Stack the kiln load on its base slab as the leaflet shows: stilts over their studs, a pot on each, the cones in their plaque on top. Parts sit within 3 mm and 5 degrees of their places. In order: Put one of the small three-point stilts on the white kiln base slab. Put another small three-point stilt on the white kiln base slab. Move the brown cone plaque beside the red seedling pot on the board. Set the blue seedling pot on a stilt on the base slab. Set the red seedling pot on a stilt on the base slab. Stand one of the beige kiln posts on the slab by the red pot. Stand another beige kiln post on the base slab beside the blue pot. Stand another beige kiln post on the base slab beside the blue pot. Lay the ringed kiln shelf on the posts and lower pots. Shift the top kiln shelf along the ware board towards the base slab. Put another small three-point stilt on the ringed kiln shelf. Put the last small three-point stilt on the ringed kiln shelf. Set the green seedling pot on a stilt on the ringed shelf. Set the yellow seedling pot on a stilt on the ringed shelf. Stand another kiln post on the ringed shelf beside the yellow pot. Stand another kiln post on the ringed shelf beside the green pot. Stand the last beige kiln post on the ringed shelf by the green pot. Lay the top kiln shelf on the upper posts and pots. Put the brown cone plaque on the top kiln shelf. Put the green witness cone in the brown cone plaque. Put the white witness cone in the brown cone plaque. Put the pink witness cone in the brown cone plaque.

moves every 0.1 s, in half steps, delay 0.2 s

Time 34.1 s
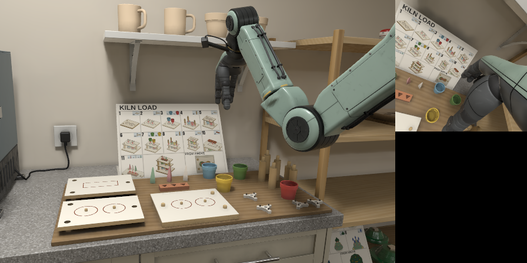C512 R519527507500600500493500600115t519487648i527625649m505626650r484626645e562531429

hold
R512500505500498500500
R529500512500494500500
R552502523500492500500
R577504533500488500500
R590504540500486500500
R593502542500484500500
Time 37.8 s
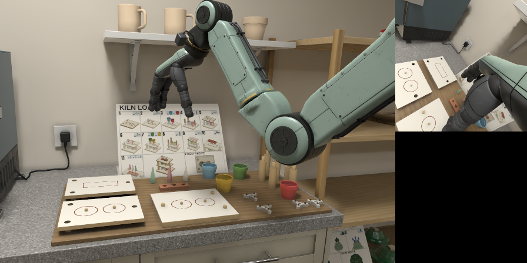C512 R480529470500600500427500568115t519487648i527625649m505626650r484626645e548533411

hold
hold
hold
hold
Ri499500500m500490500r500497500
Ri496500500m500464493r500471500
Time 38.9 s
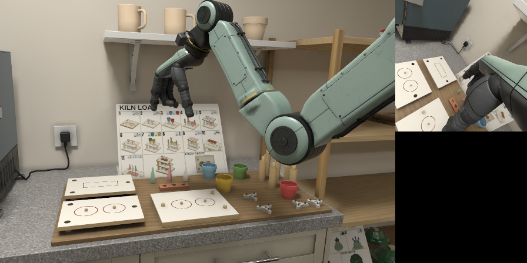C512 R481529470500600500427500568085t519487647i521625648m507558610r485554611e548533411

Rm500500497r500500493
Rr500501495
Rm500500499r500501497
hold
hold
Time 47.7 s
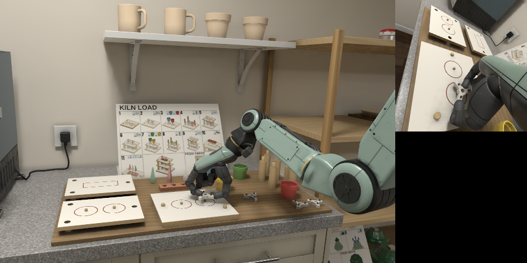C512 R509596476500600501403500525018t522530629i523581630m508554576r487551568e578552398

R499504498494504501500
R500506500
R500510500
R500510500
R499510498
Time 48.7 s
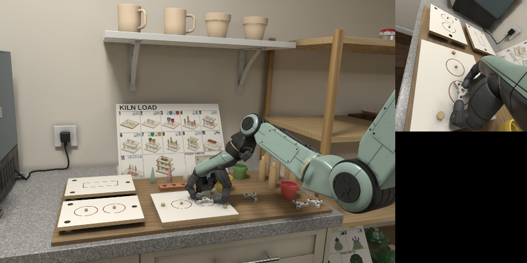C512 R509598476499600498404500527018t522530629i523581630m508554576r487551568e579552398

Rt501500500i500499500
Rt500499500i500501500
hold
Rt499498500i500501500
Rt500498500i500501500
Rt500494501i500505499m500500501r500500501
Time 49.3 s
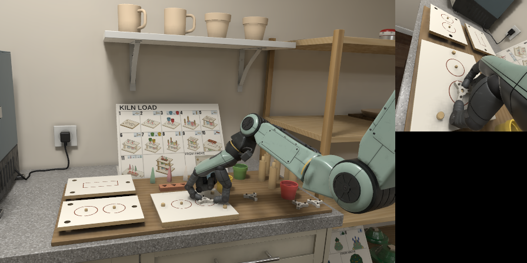C512 R509598476499600498404500527020t522529629i523582631m508554576r487551568e579552398

Rt500494500i499508499m500499506r500498505
Rt500497500i499506500m500498509r500499506
Ri499502500m500498509r500499507
Rm500500507r500499506
Rt500500499m500501505r500499505
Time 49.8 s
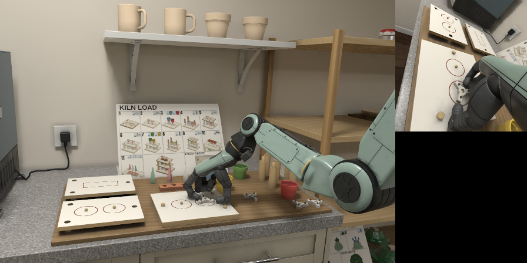C512 R509598476499600498404500527028t522523629i522590630m508552584r487550574e579552398

hold
hold
R507484501500504500500
R519468502499510498500
R538462501499518498500
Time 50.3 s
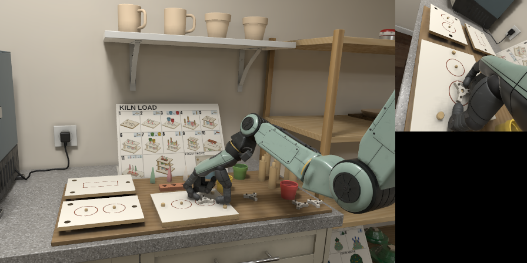C512 R509597476499600498404500528028t522523628i522589630m508553589r487549579e579552398

R559464501500526500500
R576462504500534500500
R587458503499540498500
R591456503499542498500
R592456505501542497500
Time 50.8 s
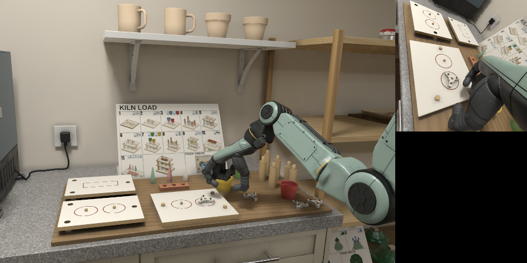C512 R526586477499600498415500553028t522523628i522589630m508553589r487549579e586556391

R590456506501542497500
R590456506499542498500
R592454505499542498500
R592456505498542496500
R592456505500542496500
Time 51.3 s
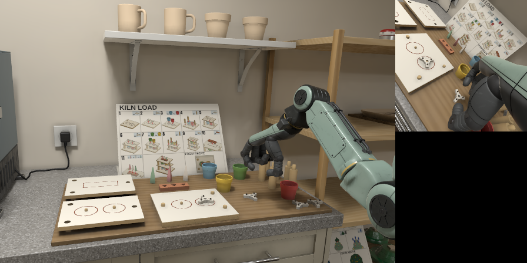C512 R552573478498600499443500582028t522523628i522589630m508553589r487549579e592558384

R590456506501540497500
R588456505499540498500
R581460504499538498500
R561470505501528497500
R540480504498518496500
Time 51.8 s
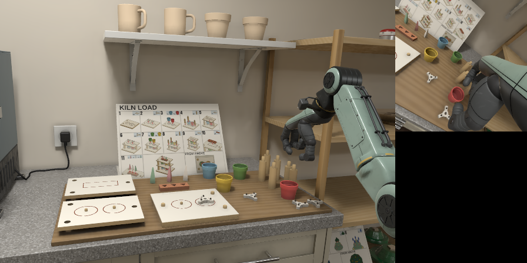C512 R576561479498600500478500598028t522523628i522589630m508553589r487549579e595558385

R521490501499510498500
hold
R500500500
hold
hold
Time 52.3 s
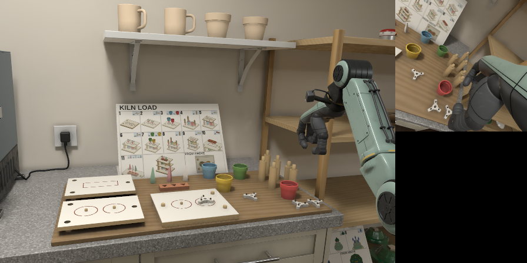C512 R582558480499600500487500599028t522523628i522589630m508553589r487549579e596558386

R500490500e499488503
R500472500e499472503
R500460500e499460503
R500456500e499458503
R500460500e500460500
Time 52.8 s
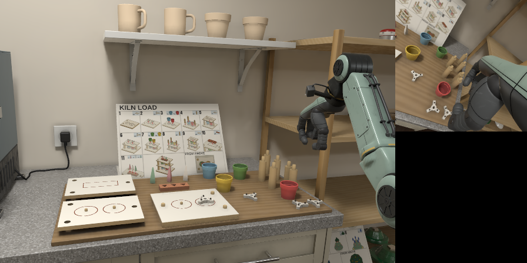C512 R582553480499600500487500599028t522523628i522589630m508553589r487549579e596553387

R500474500e500468496
hold
hold
hold
hold
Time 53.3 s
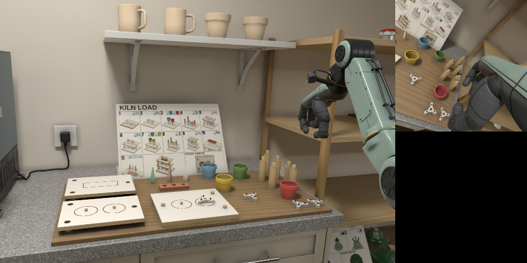C512 R582547480499600500487500599028t522523628i522589630m508553589r487549579e596546386

R500498500
B500500502
B500500508
B500500519
B500500531
R497500499 B500500541
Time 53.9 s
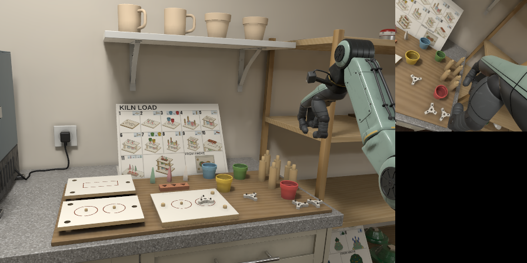C512 R579547479499600500485500599028t522523628i522589630m508553589r487549579e595546386

B500500549
R497500499 B500500555
B500500558
B500500560
B500500559
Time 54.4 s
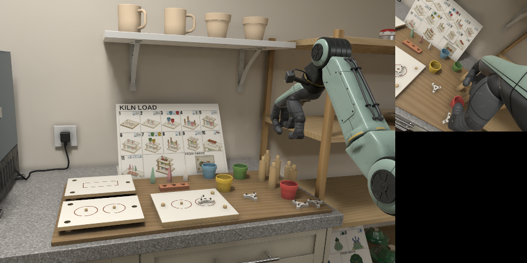C512 R555547472499600500468500595028t522523628i522589630m508553589r487549579e587546382

B500500554
B500500548
B500500540
B500500530
B500500519
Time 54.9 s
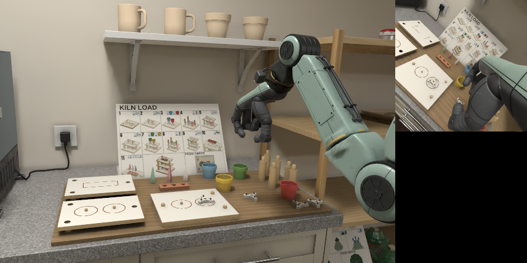C512 R530547458500600500449500586028t522523628i522589630m508553589r487549579e580546377

R503500501 B501500509
B507500507
R501500502 B518500516
B530501528
R488504504 B541501538
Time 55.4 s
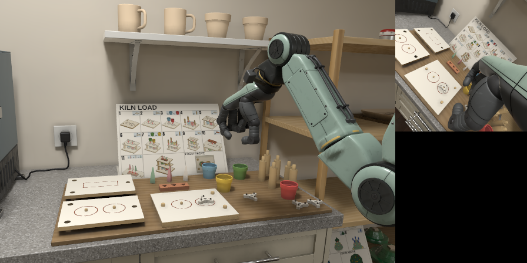C512 R522547454499600500444500583028t522523628i522589630m508553589r487549579e575546377

B548502543
B552502548
B552502548
R503498496 B549502545
B542502539
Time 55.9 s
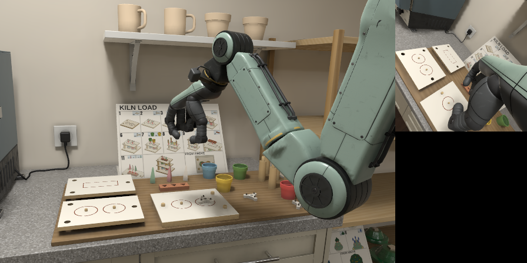C512 R482547450500600500431500573028t522523628i522589630m508553589r487549579e546546382

B532501530
B521501518
R509496500 B509500508
hold
hold
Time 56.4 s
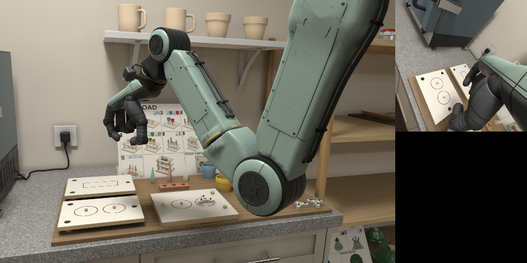C512 R454547442500600500423500564028t522523628i522589630m508553589r487549579e529546383

R503500501500500500500
hold
R496502500
hold
hold
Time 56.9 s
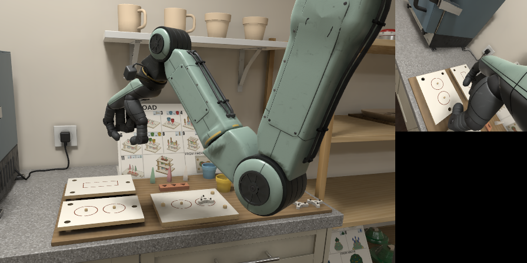C512 R455547442500600500423500564028t522523628i522589630m508553589r487549579e529546383

R518506509500498500500
R532516520500494500500t500501500
R549528531500490500500
R565534539500488500500
R574538545500488500500
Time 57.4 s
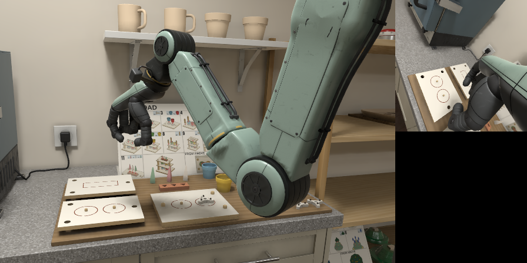C512 R460549445500600500421500561028t522524628i522589630m508553589r487549579e533547382

R577540546500486500500
R577542546500486500500
R577540546502486499500
R577540546502488499500
R577540546500488500500
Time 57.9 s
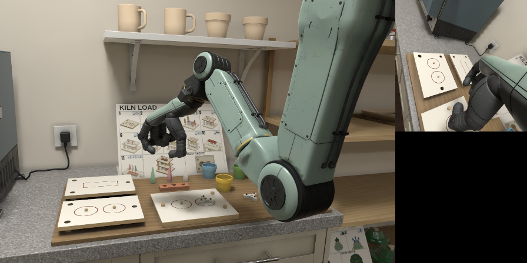C512 R481561458499600499414500550027t522524628i522589630m508553589r487549579e541548381

R578540548499486498500
R578540548501486497500
R575540547501486497500
R577540546501486497500
R577540546502486499500
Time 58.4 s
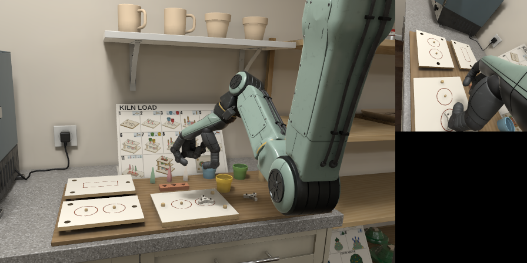C512 R503572471499600499408500538027t522524628i522589630m508553589r487549579e545547387

R577540546500488500500
R577540546499488498500
R577540546501486497500
R575538547501486497500
R573538546502486499500
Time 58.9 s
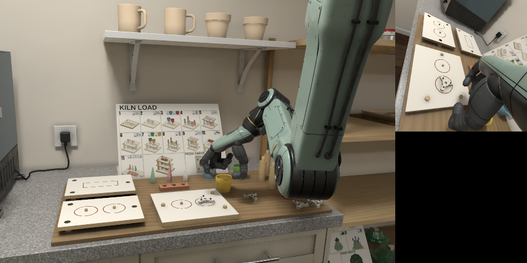C512 R525584484499600499403499525027t522524628i522589630m508553589r487549579e551544399

R565534539502488499500
R554530531501492497500
R532530520501496497500
R515528508
R505518502502498499500
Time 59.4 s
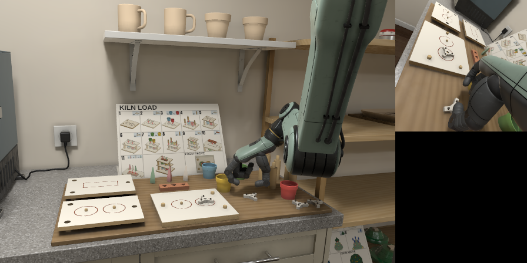C512 R542594494499600499401500514027t522524628i522589630m508553589r487549579e557538412

hold
hold
R496512502
R493524504499500498500
R495526503
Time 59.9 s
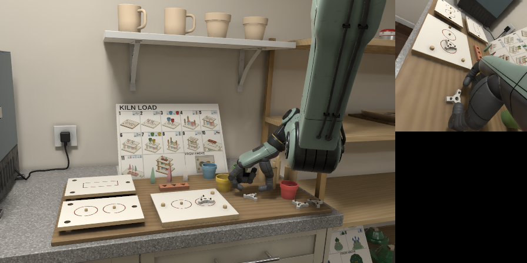C512 R543597495500600500401500513027t522524628i522589630m508553589r487549579e557538412

R498522501
R500512500
hold
hold
Rt500501500i500499500
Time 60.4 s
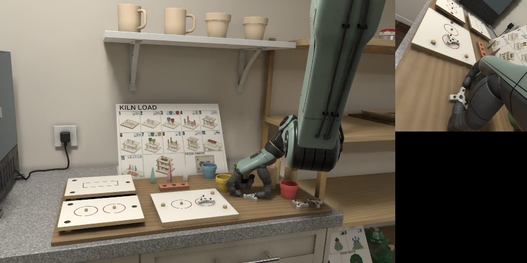C512 R542603496500600499401500513027t522524628i522589630m508553589r487549579e557538413

Rt500505500i500495500
hold
Rt500504500i500495500
Rt500502500i500496500
Rt500502500i500496500
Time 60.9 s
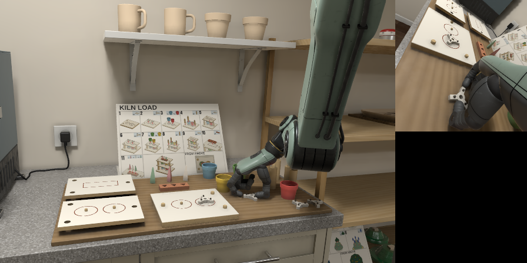C512 R542603496500600500401500513020t522529628i523584630m508553589r487549579e557538413

Rt500502500i500496500
Rt500499500i500499500
Rt500501499i500498499m500500497r500500498
Rt501502499i501497499m500500496r500500496
Rt501505499i501496499
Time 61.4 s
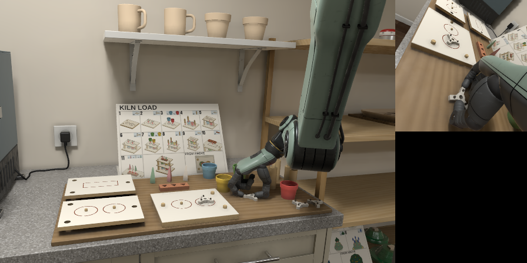C512 R542602496500600500401501513019t522529628i523581630m508553589r487549579e557538413

Ri501495499m500500496r500500497
Rm500500496r500500497
Rm500500496r500500497
Rm500500496r500501497
R499498498m500500496r500501497
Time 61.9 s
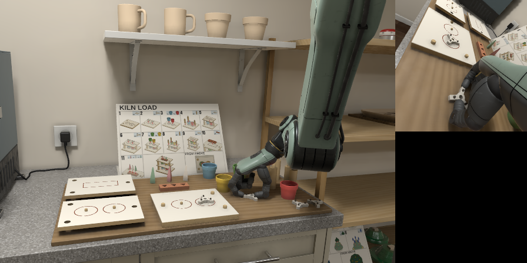C512 R542602496500600500401501513017t523531628i523581630m508553582r487549573e557538413

R497482499
R492464497500504500500m500501497r500501497
R477454489500516500500
R458454479500528500500
R439470473500538500500m500500499r500501498
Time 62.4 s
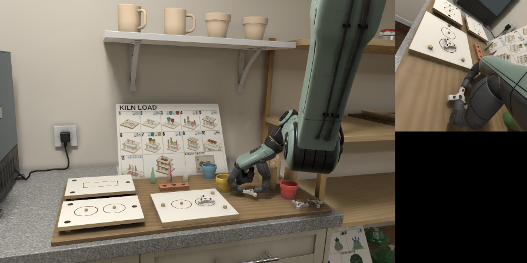C512 R540596495501600500402501519017t523531629i523581630m508554577r487550569e556539410

R426488468500544500500
R417498464500550500500
R416500462501554502500
R419500465501552502500
R425500466501548502500
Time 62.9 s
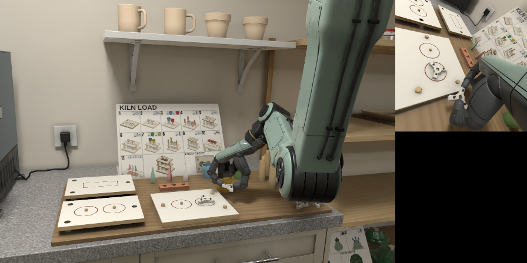C512 R520592486501600499419501559017t523531629i523581630m508554576r487551567e547547388

R428500469503544501500
R434500471503542501500
R436502472501540502500
R436502472500540500500
R439502473500538500500
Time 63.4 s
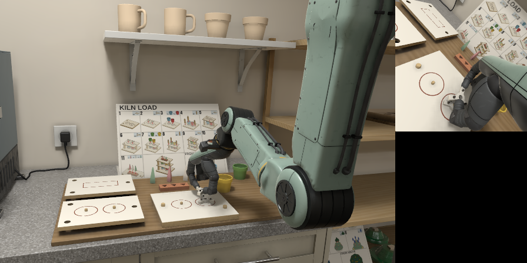C512 R500592478501600500452501587017t523531629i523581630m508554576r487551567e545549373

R452508480501528502500
R471522488501516502500
R488520495500508500500
R497510499
hold
